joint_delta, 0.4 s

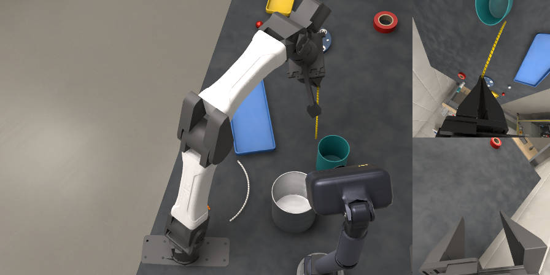R joints -37 -39 145 43 58 98, 307 -326 937, 67 16 -73, 63 -63 45, 75. L joints 37 20 65 67 88 39, 383 11 1007, 35 -32 -88, 5 94 -32, 1. Camera -525 104 2264, 52 10 -85, 7 -99 -7

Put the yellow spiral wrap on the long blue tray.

L378444633440500455499
